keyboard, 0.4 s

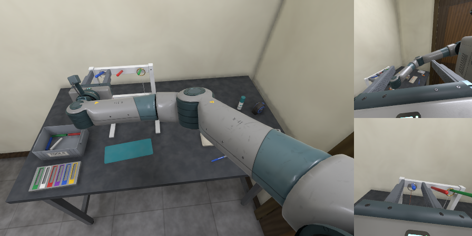R -312 430 614, -11 13 99, 99 0 12, 58. L -350 206 161, 84 7 54, 54 -11 -83, 128. Camera 1598, 0 75 66, 100 0 0

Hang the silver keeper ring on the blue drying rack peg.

R> d3 f1 s23
